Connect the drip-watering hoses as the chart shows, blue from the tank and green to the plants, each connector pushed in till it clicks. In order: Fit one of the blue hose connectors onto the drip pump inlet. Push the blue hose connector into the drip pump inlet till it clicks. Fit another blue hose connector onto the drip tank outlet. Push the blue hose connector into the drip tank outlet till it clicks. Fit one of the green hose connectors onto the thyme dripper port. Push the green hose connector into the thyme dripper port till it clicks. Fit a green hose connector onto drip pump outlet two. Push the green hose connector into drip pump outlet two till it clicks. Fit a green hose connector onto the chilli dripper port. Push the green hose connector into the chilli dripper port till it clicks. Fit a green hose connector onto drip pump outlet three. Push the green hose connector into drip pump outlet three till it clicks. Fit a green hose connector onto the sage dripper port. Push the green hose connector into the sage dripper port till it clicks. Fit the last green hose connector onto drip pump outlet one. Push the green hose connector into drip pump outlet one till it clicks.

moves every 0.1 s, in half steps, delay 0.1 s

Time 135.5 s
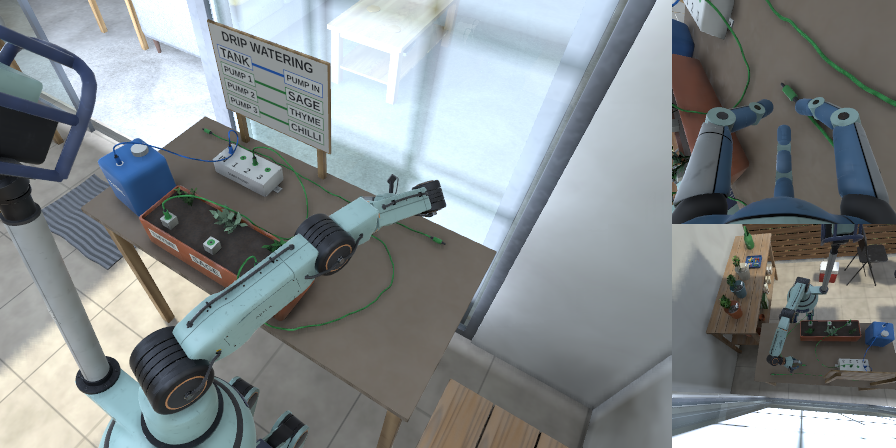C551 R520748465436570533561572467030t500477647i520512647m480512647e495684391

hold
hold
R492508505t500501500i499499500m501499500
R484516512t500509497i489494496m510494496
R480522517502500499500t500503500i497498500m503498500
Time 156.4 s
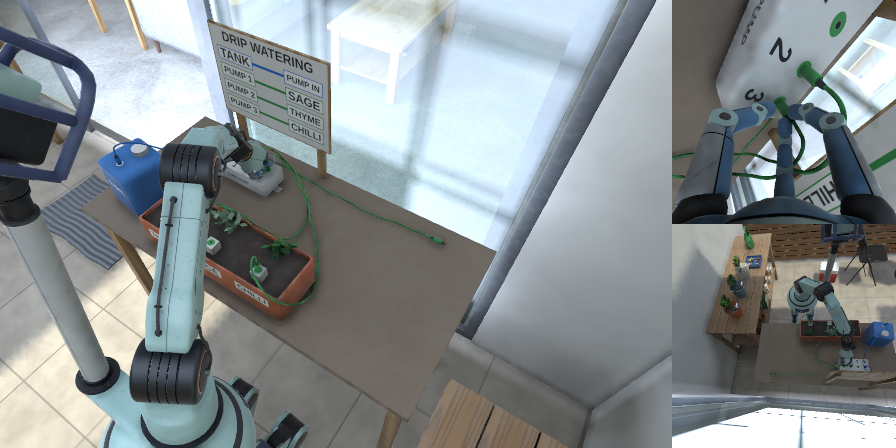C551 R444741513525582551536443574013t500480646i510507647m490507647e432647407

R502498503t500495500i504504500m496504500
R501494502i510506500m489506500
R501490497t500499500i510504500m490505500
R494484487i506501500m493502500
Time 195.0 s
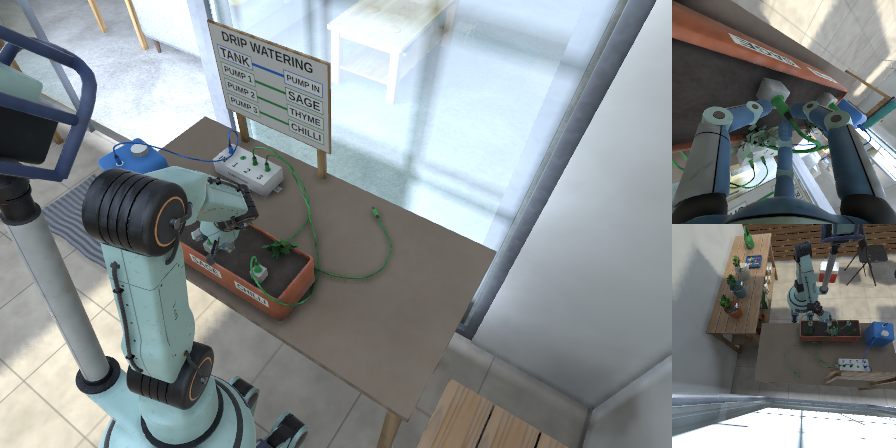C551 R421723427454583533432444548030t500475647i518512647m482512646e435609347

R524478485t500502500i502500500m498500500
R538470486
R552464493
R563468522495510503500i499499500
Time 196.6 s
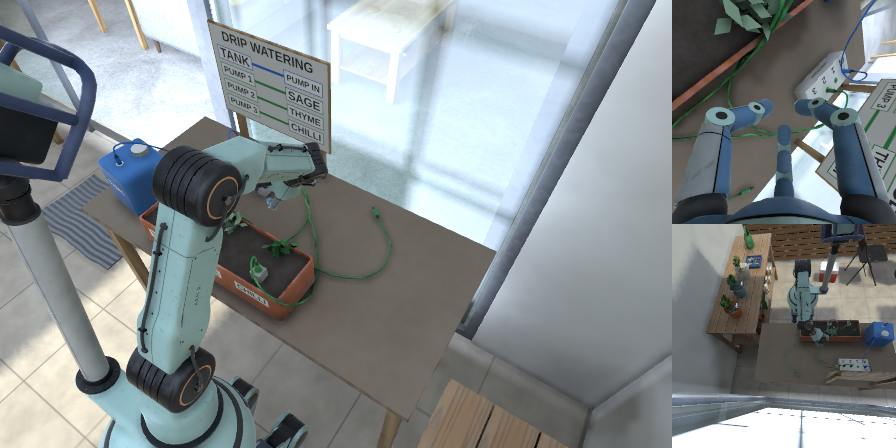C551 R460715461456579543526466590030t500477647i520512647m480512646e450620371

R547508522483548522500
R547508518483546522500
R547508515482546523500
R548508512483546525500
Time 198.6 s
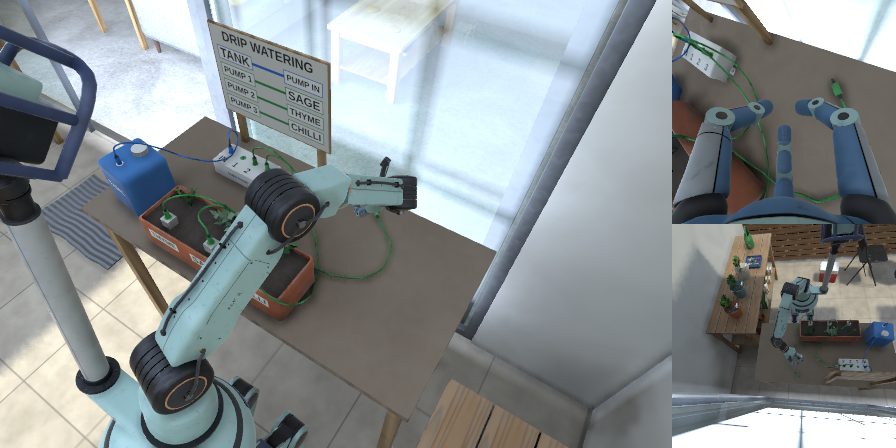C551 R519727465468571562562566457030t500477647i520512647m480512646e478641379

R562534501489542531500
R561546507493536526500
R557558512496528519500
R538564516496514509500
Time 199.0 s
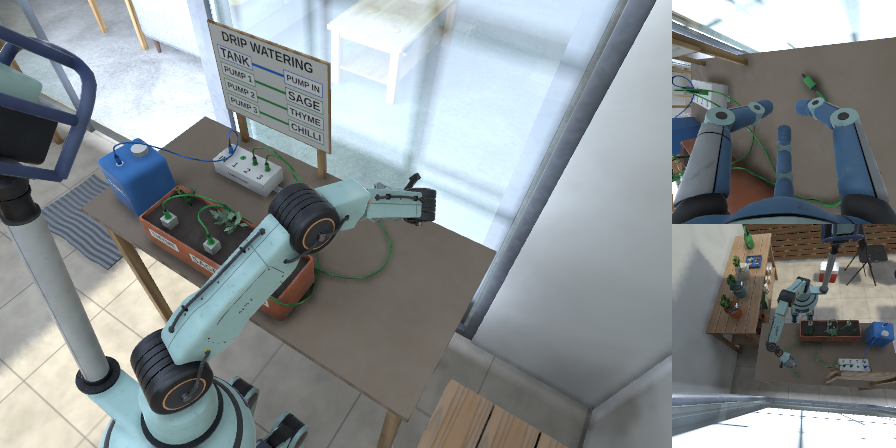C551 R533735466471570565532572438030t500477647i520512647m480512646e487651381

R521558518499504503500
R507534512
hold
hold
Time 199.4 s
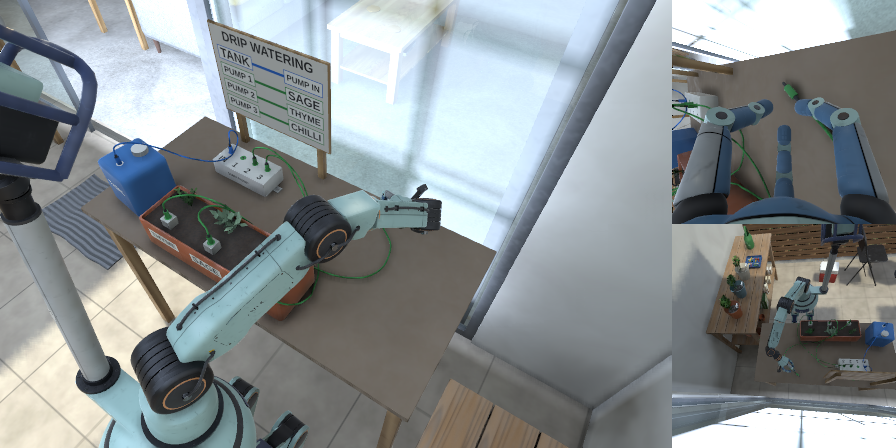C551 R537745469471569566527572436030t500477647i520512647m480512646e492663384

R498500501
hold
hold
R499508503
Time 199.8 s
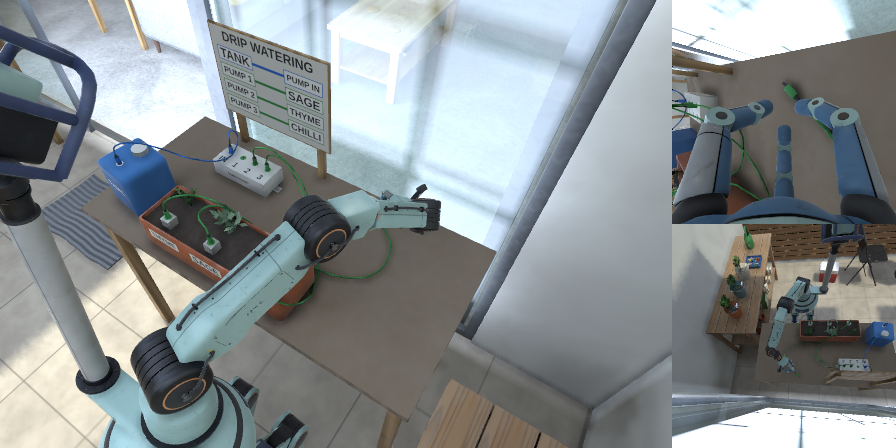C551 R537745469471569566527572436030t500477647i520512647m480512646e492662384

R499516506
R499514506
hold
hold
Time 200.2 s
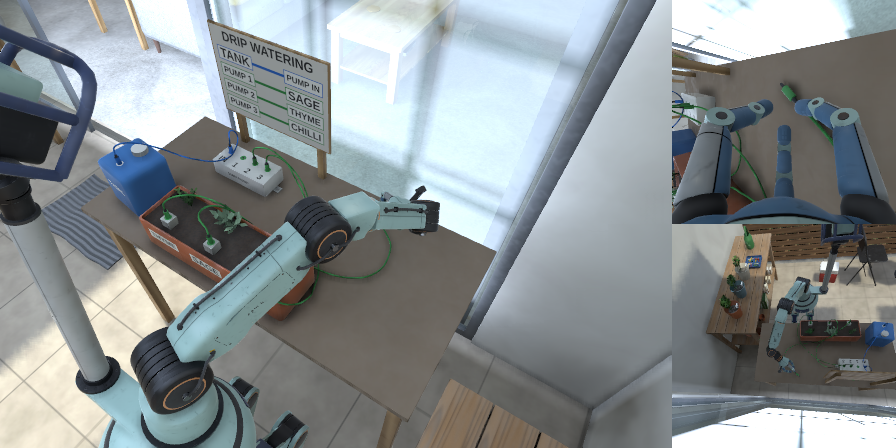C551 R537748470471569566528572436030t500477647i520512647m480512646e492664384

hold
hold
R496508509t500503499i496497499m504497499
R493518519500502500500t500513495i484490492m516490492
R490524525t500505499i494496498m505496498
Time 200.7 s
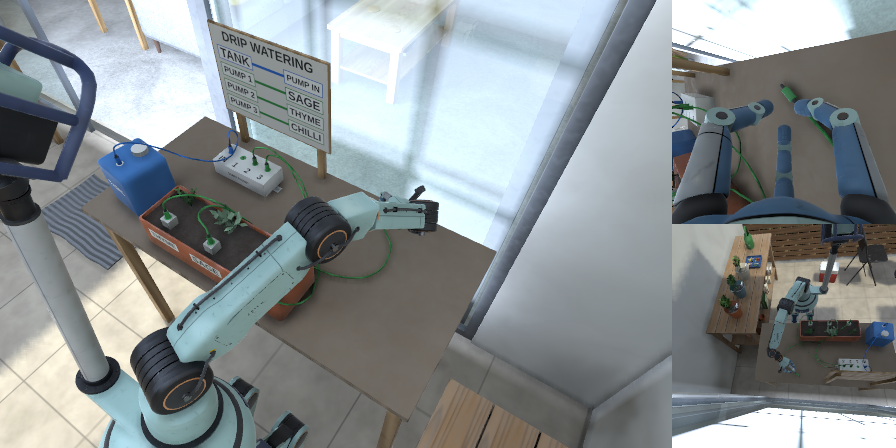C551 R536749471471569566527572436027t500478646i518511646m481511646e492665385

R489528528t500514494i483490490m517490491
R491528527499502498500t500500501i499500501m500500501
R490530522t500495503i508505504m493504504
R493528516i511507506
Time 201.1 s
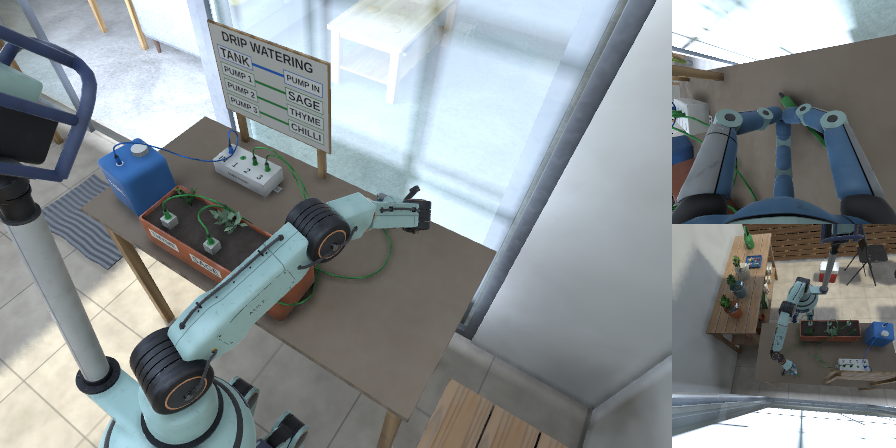C551 R534755477472570566527572436002t500489643i507503641m492504642e492669388

R496526512
R497518507
R498512504t500499500
R500506500
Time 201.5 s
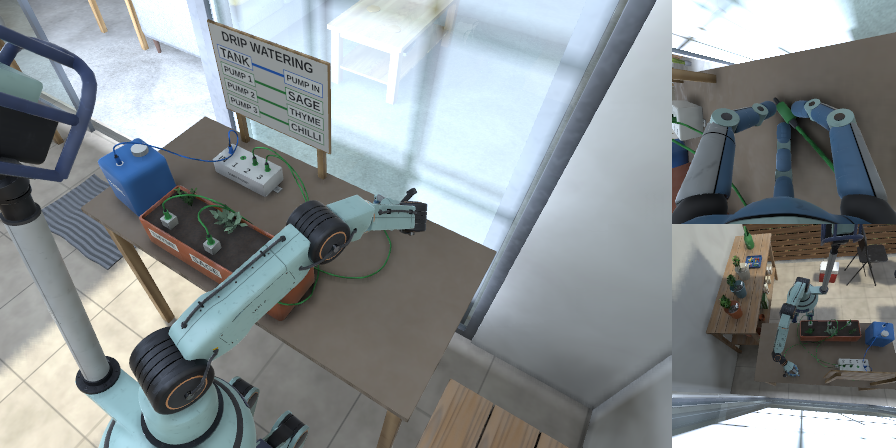C551 R533760479472570566527572436022t500481647i516509646m483509646e492673390

Rm500501501
hold
Ri501503501m500502501
Rt500504500i491496500m509496500
Ri484492492m518491490
Ri485493492m516492490
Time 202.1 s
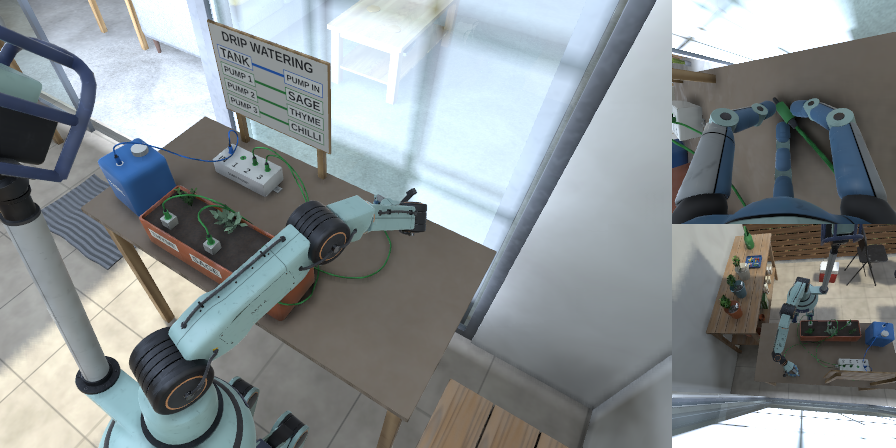C551 R533760479473570566527572436020t500481647i516508646m485507646e492674390

Ri488497493m513496491
Ri489501495m511501494
Rt500502500
Ri489499495m511501495
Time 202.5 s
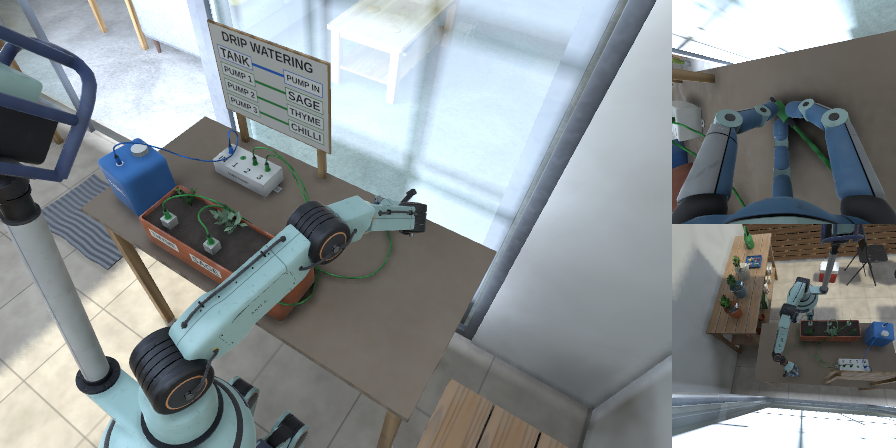C551 R533760479473570566527572436011t500484647i513504645m489502643e492674390

Ri488498495
hold
hold
Rt500498500i482492490m517493489
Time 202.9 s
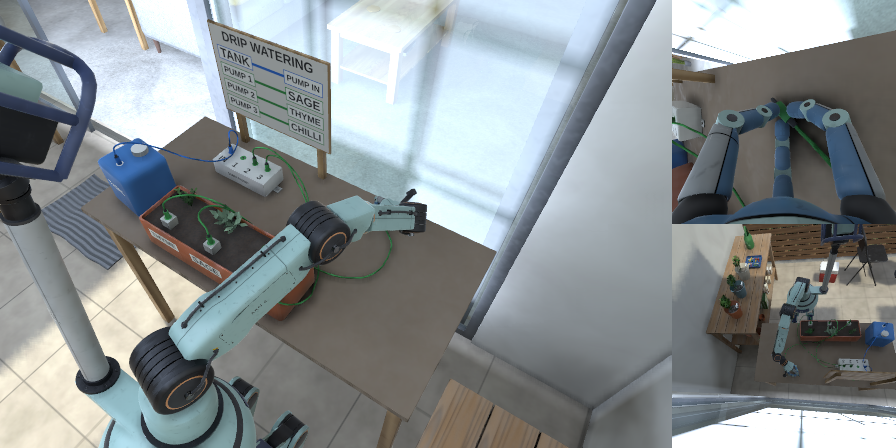C551 R533760479473570566527572436011t500485647i513505645m489504643e492674390

Ri482492489
Rt500497500
Rt500499499i483496490m517497490
Rt500501499i483497491m516498491
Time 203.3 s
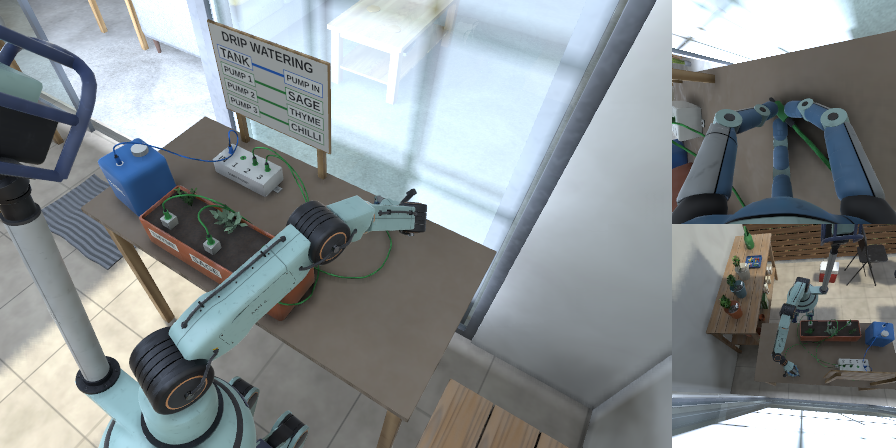C551 R533760479473570566527572436011t500483647i513502644m489500642e492674390

Rt500503499
Rt500505499
hold
hold
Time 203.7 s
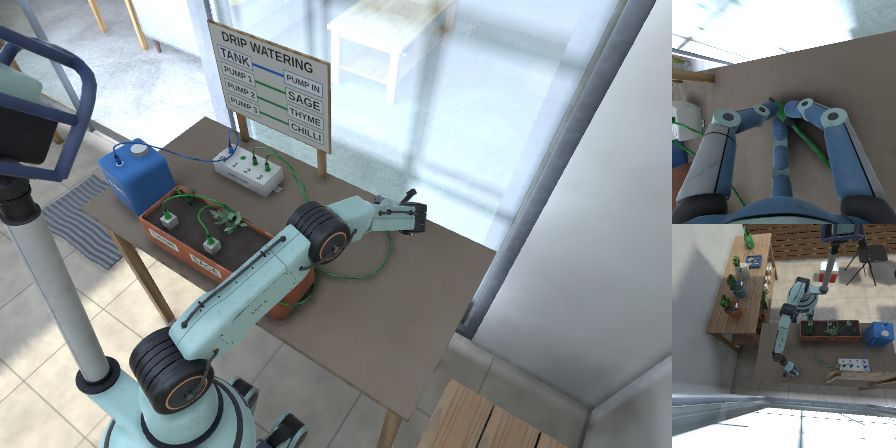C551 R533760479473570566527572436011t500483646i513502644m489500642e492674390

hold
R500486500
R500470500
R496454498
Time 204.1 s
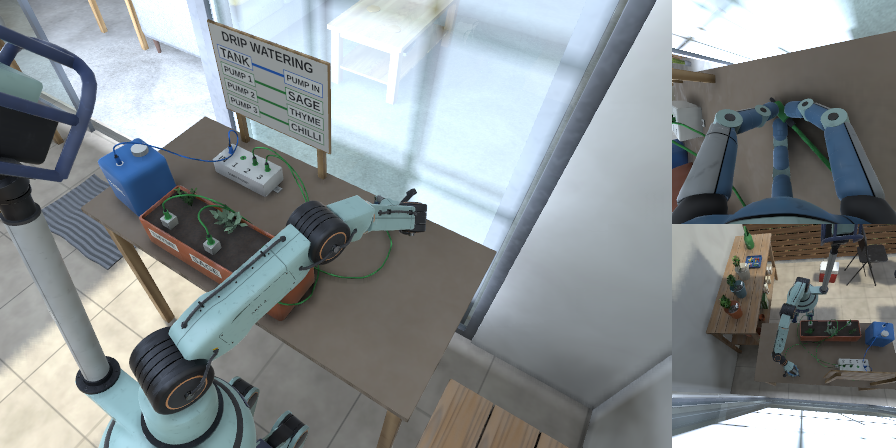C551 R533759479473570566527572436010t500484646i513502644m489501642e492673390

R490442495
R481420493
R471404492
R457392496499496498500
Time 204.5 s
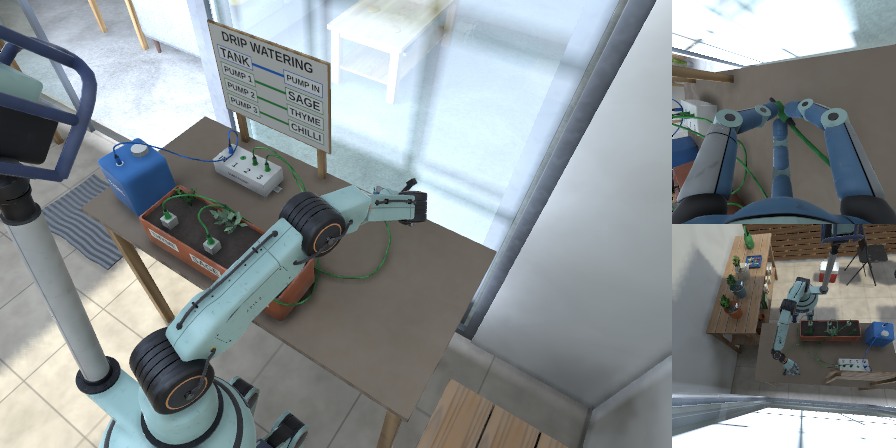C551 R530743478473570566527572436010t500484646i513502644m489501642e486658387

R448390500494490494500
R437390504488482489500
R425396512484472482500
R415406518481466477500
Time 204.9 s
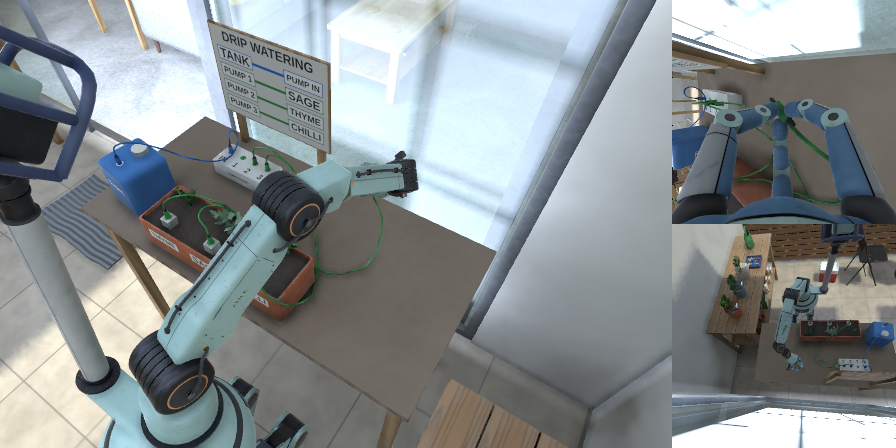C551 R520723478472574562535568435010t500484646i513502644m489501642e478645385

R407416525480462472500
R401430531481460469500
R396444534483458468500
R396460537484458467500
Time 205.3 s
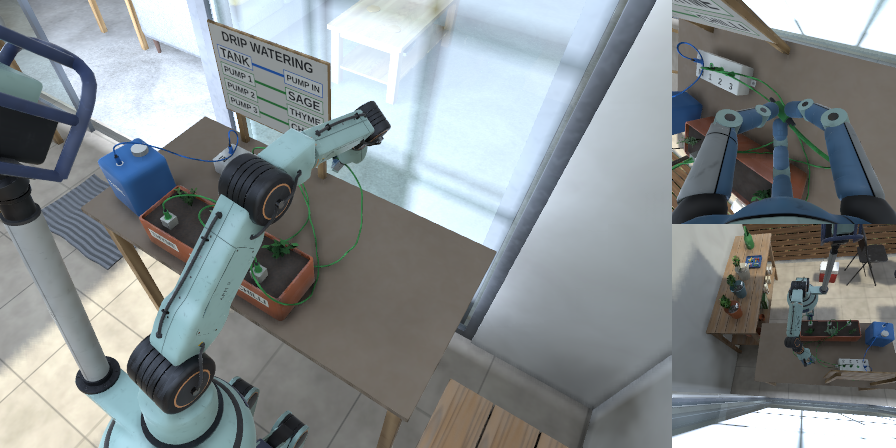C551 R497703483476588541568545442010t500484646i513502644m489501642e462636388

R400472539486458466500
R402482540489458467500t500501500
R402490540490456466500
R404498539493456467500
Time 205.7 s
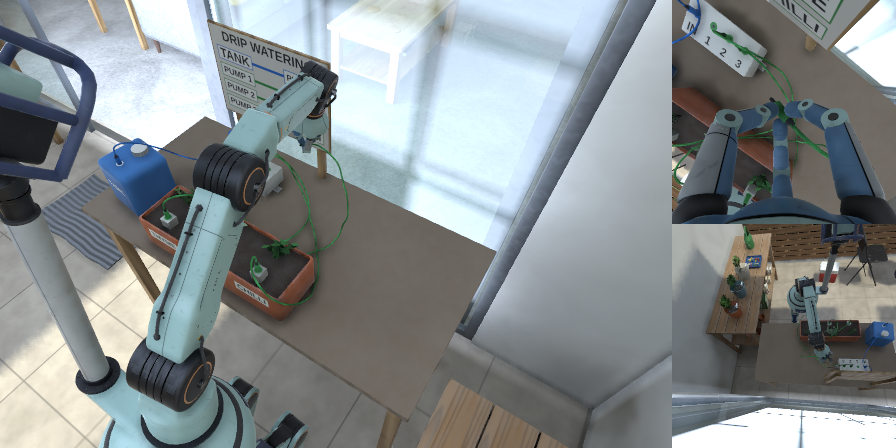C551 R478698489487595527589523461010t500484647i513502644m489501642e453636393

R410504537496458467500t500503500
R414510535499458468500
R417516533500456467500t500504499
R422520530501456468500
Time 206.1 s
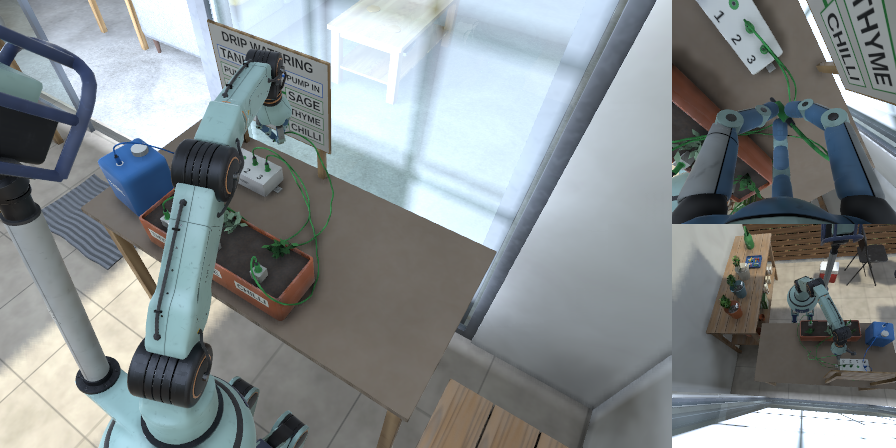C551 R459699498504597522600497493010t500484647i513502644m489501642e441638399

R424522526503456467500
R431526522504456469500
R437528520507456470500
R441530518507456470500
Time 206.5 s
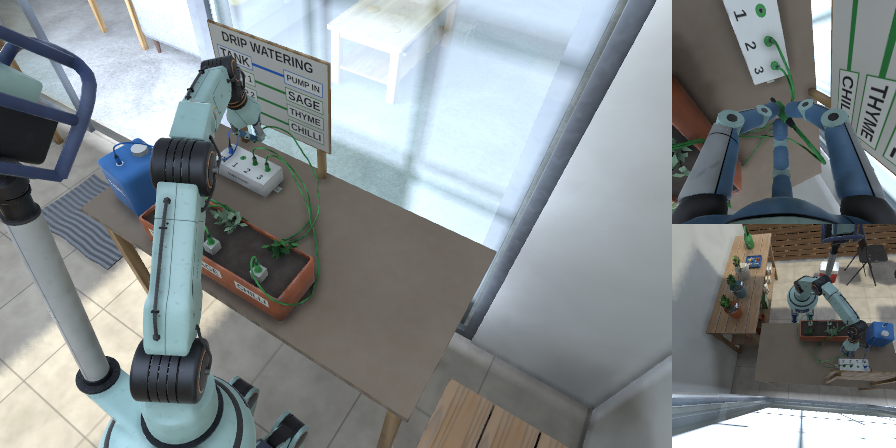C551 R443704504520594528593473526010t500485647i513503645m489501642e431638400

R443534514507454470500
R447538514510454470500
R454540513511454472500
R460542511511454472500
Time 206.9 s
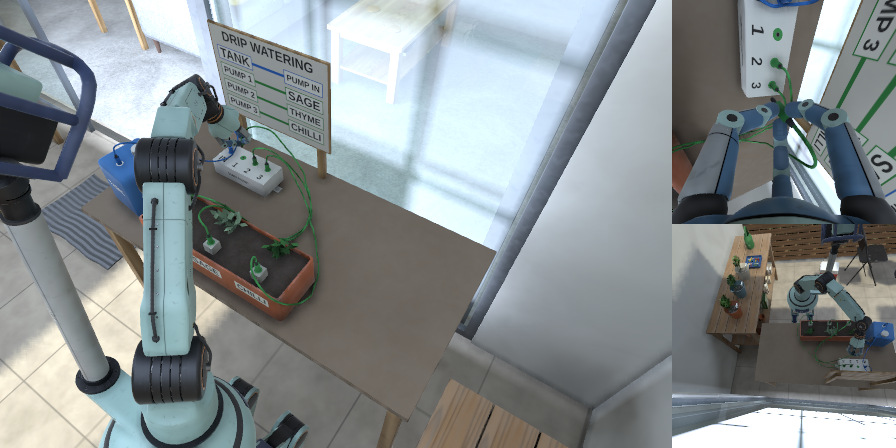C551 R429712508529585544566449555010t500485647i513503645m489501642e424636398

R462546512514454473500
R466552514515454474500
R472556520511458476500
R487564539506474487500
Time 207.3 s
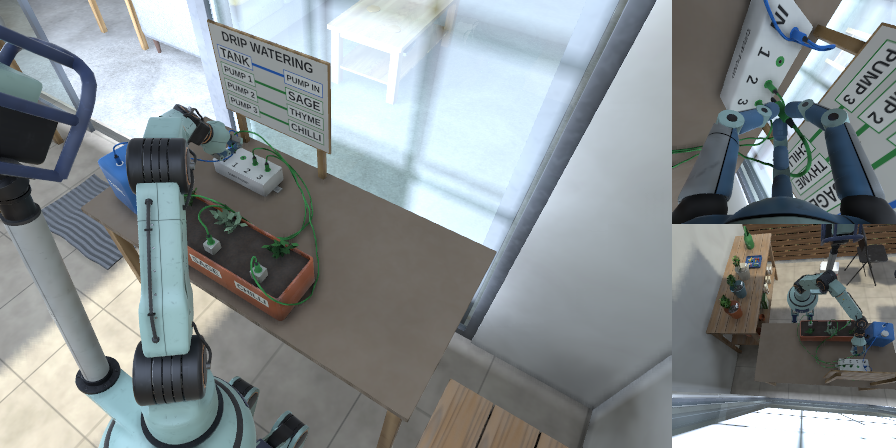C551 R422721511528575560536434566010t500485647i513503645m489501642e422636398

R500566561502490496500
R513554565
R519530557
R517512539
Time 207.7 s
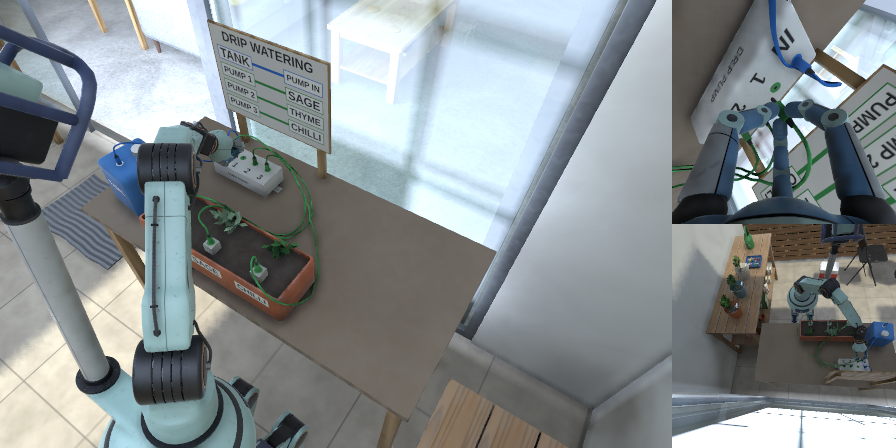C551 R421734523525572565524431568010t500485647i513503645m489501642e421648408

R509506522
R505502511
hold
hold
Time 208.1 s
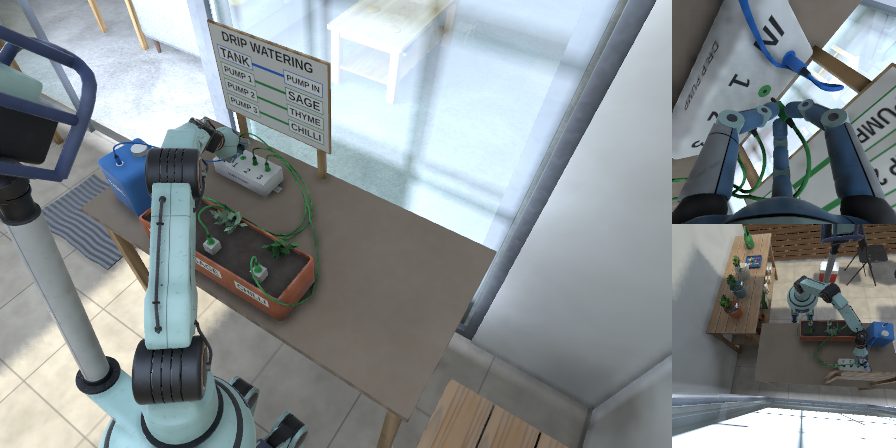C551 R423736529525572565524431568010t500485647i513503645m489501642e421653412

hold
hold
R500504500497500499500
R498508501494500501500
R497512499491498501500
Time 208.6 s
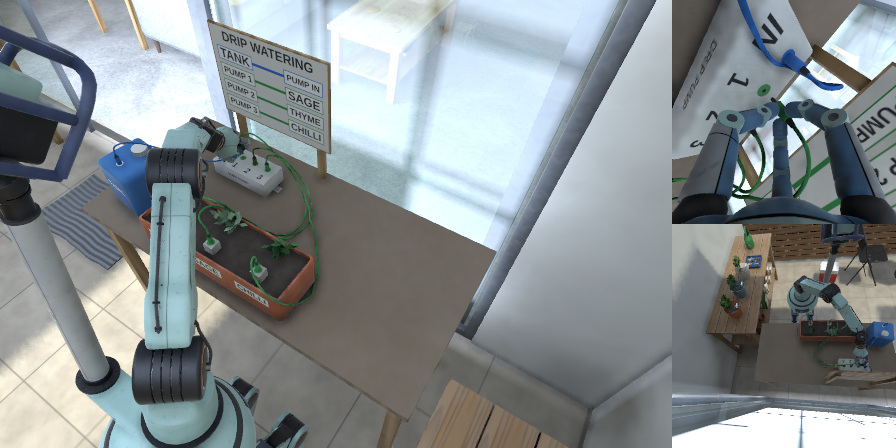C551 R423736529525573564524431569010t500485647i513503645m489501642e421654412

R499516498491498501500
R500514500
R503510501
R504506502
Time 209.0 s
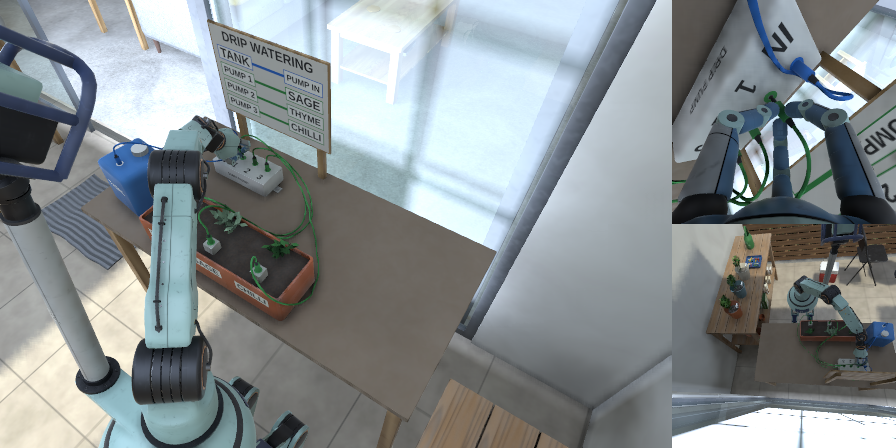C551 R423740529524576561524435572010t500485647i513503645m489501642e421656413

R501506502
R500508500
R500508500
R500506500
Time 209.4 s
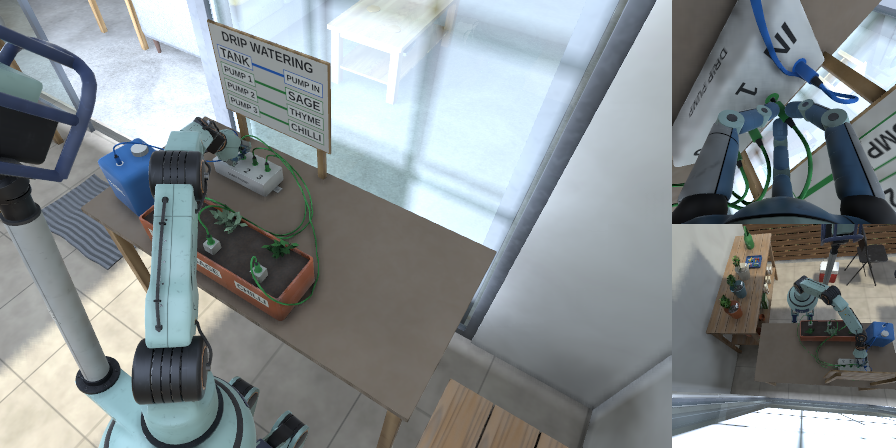C551 R423741529524576561524435572010t500485647i513503645m489501642e421657414

R500506500
hold
hold
R500508500
R500512500
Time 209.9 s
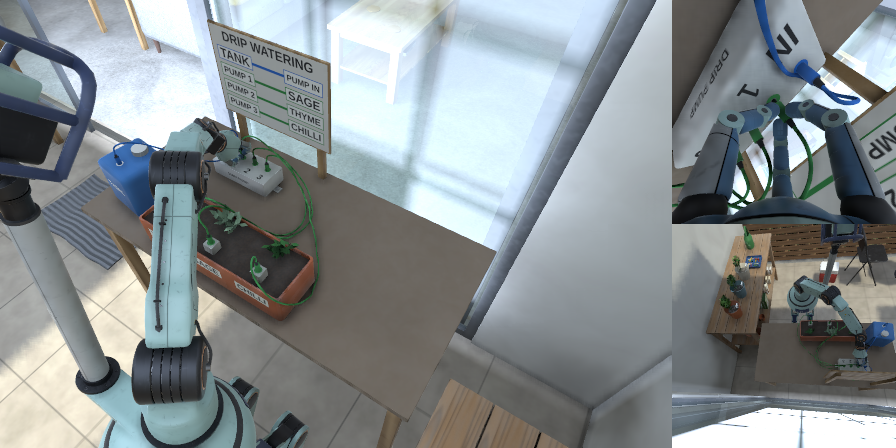C551 R423741529524576561524435572010t500485647i512504645m489501642e421657414

R500514500
hold
hold
hold
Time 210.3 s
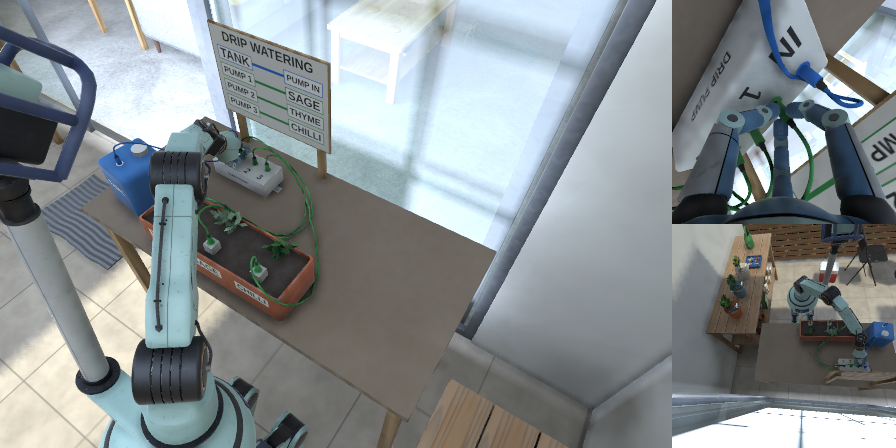C551 R423742529524576561524435572009t500486647i512504645m489502642e421657414

R501504502t500499500i491497496m508498496
R501502502t500501500i499500500m501500500
Rt500498500i502501500m498501500
R500500500498500501500t500496500i503502500m497502500
R500494500497502502500t500496500
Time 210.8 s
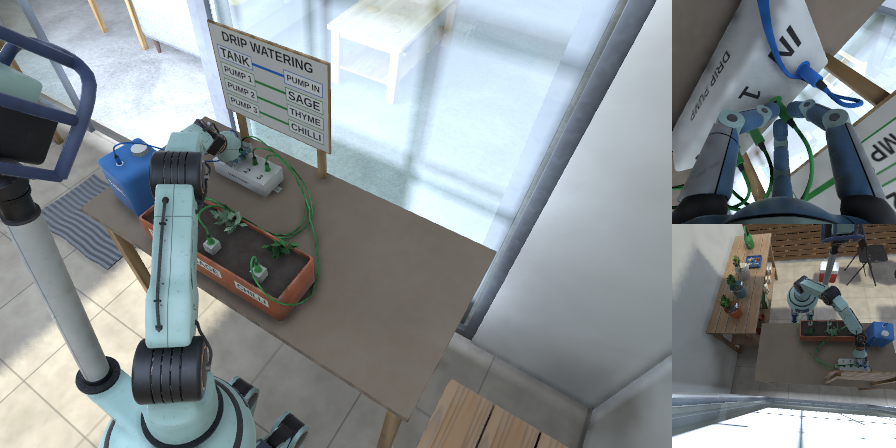C551 R423742529524576561524435572012t500485647i514505645m487502643e421657414

R500490500493502504500
R499488498492502505500t500498500m499501501
R499488498492504505500i501502501m499503502
R501486497492504505500i501503501m499505503
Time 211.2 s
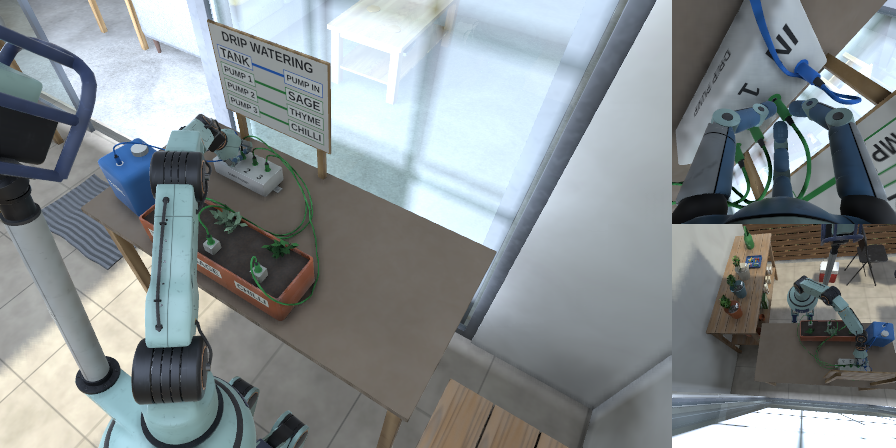C551 R423740529523579557527439574018t500481647i516506645m485503643e421658414

R499488498492502505500m498505503
R500492500i501502501
hold
hold
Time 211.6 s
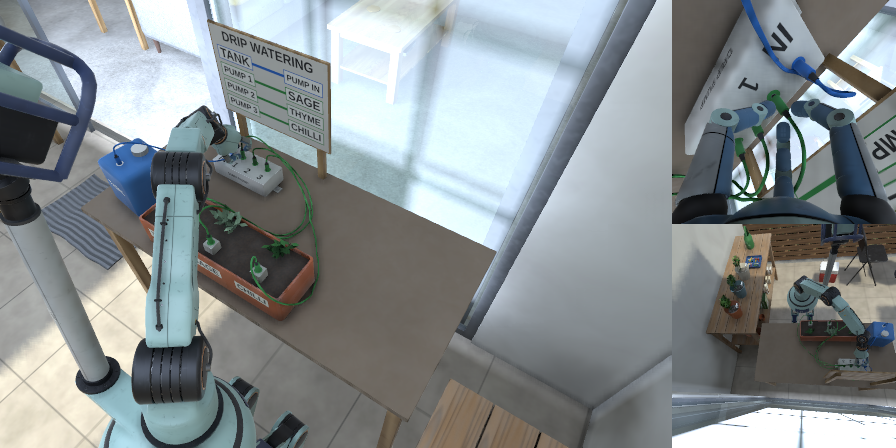C551 R423738528521583552530444577022t500480647i517509646m484509646e421658414

Rm499501500
Ri500501500
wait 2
Ri492495501m509496501
hold
Ri491495500m509495500
Ri494497499m506496499
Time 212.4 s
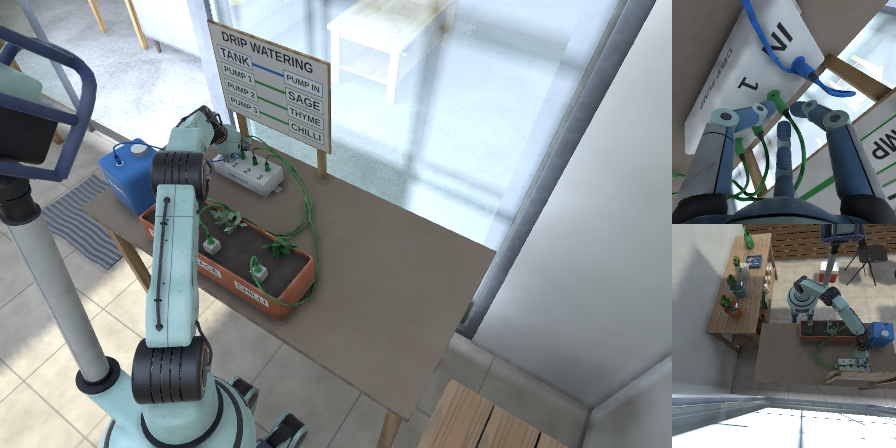C551 R423738528521583552530444577017t500480647i513507648m487508648e421658414

Ri496498499m505497499
Ri494497497m507496497
Ri491496496m510495496
Ri489496494m512495494
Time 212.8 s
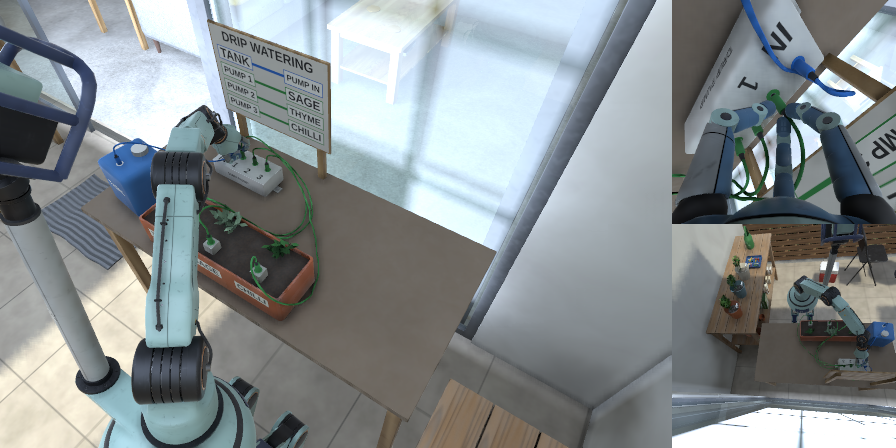C551 R423738528521582552530443577011t500480647i510504648m491504648e421658414

Ri486496493m513495493
Ri484497492m514496493
Ri482499491m515497492
hold
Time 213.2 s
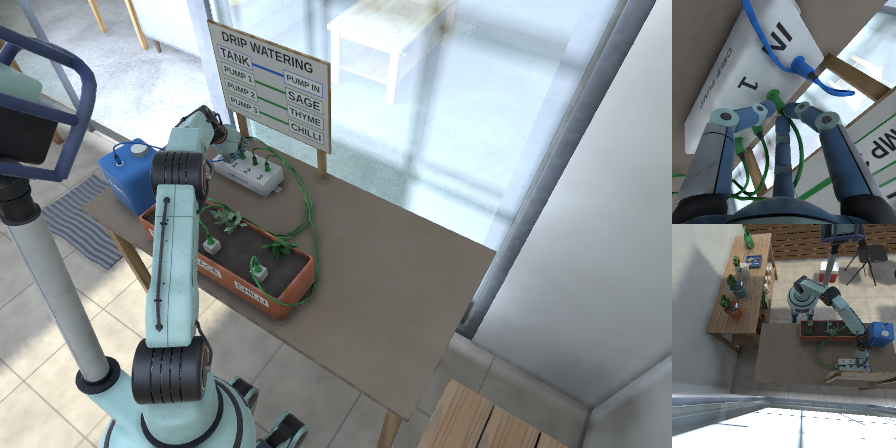C551 R423738528521582552530443577009t500480647i509503647m492503647e421658414

hold
R500504500
R499508498
R499512498
R499514498i497501499m503501499
R500518500498500501500i495501498m504501498
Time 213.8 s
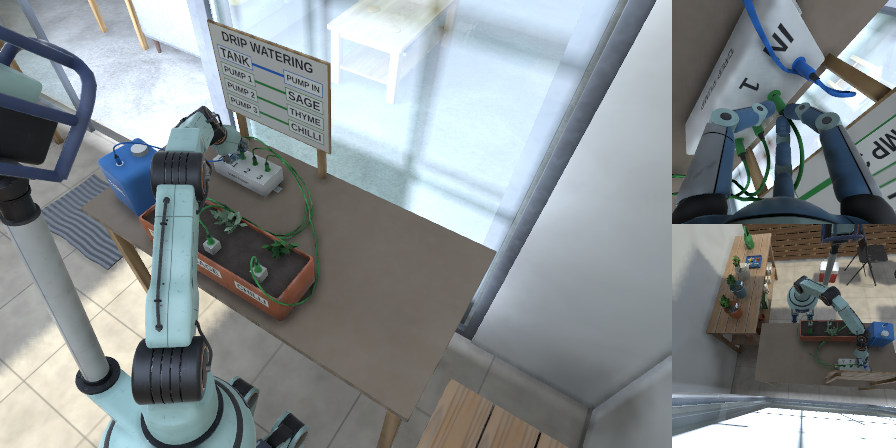C551 R423738528521582553530443577010t500480647i509504647m491504647e421658414

R500520500i494499497m506500497
R500518500i492496496m509498496
R499518498i490493495m511495495
R500520500i489489494m513492494
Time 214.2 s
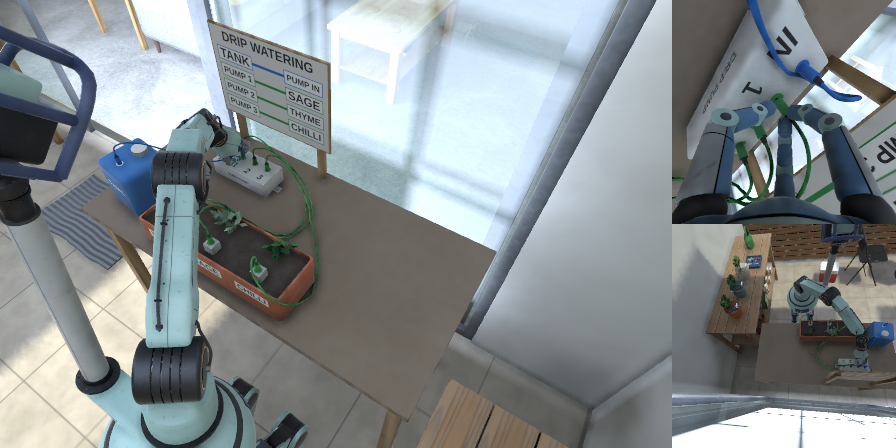C551 R423740527521582553530443577013t500480647i509508647m491507647e421658414

R500522500
R500522500
R500524500i497498499m502498499
Ri495498498m504498498
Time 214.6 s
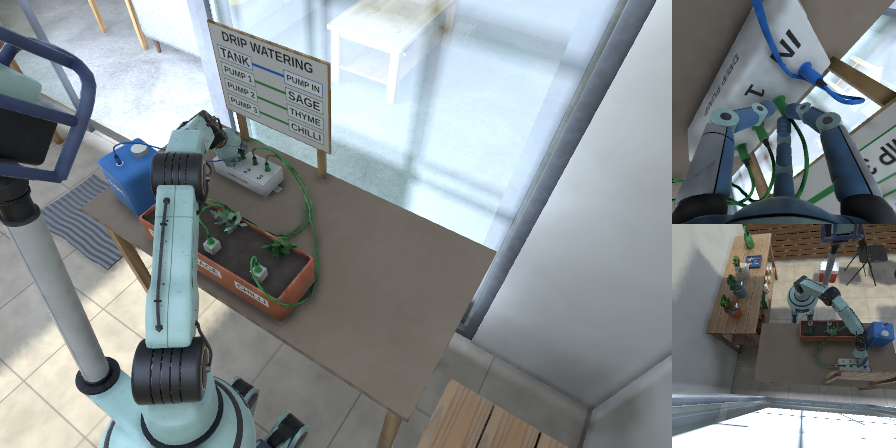C551 R423741527521582553530443576011t500480647i509505647m491505647e421659414

Ri493497497m505497497
Ri491494495m507494496
Ri489492494m509491495
Ri503500498m496500499
R501512502t500492499i519509498m482509498
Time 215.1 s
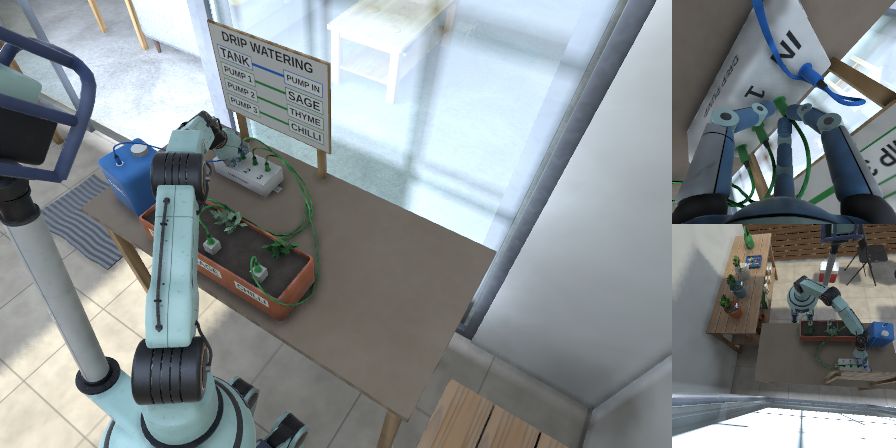C551 R423741527521582553530443576012t500480647i509506647m491506647e421659415

R502506503t500492500i521511498m479511498
R503496505i521510498m479511498
R501486502i507503500m494504500
R499486498i499499501m502499501
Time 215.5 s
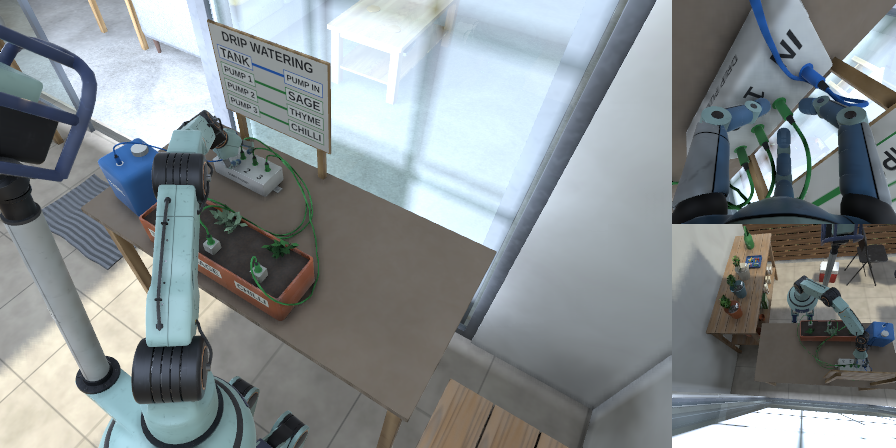C551 R423742528521583552530444577043t500473647i527515645m473515645e421659415

R497488495i495498502
R495484484m504498501
R490476473
R486466459
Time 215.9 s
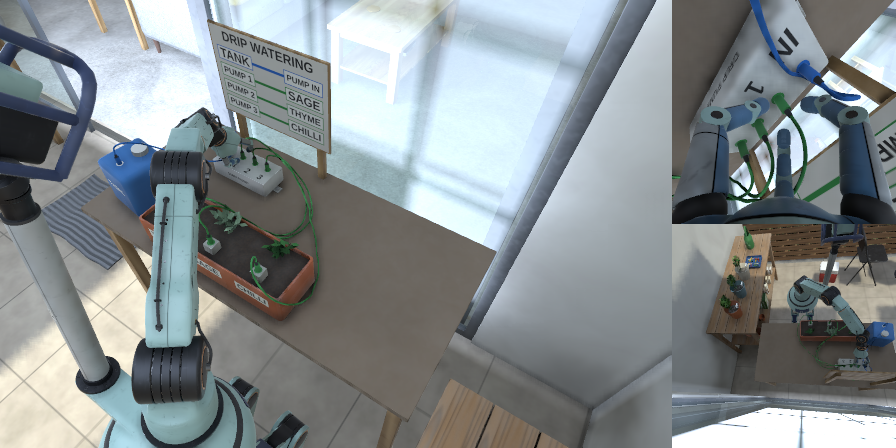C551 R422738526521583552530444577042t500472647i526515646m475515646e421656413

R484452449498502501500
R497430438497508502500
R514410432495514503500
R547408442493520504500
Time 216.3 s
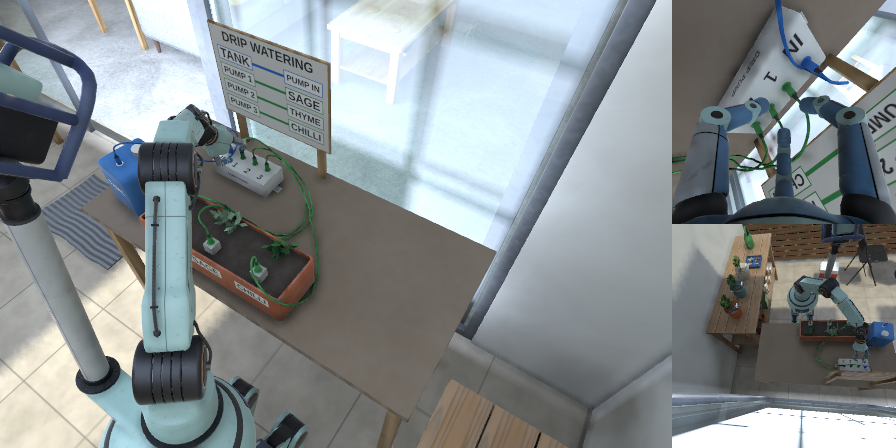C551 R420728515521583552532444576040t500472647i525514647m475514646e422643404

R576416452493524504500
R599428459496524505500
R608438458499520503500
R611448454502518499500
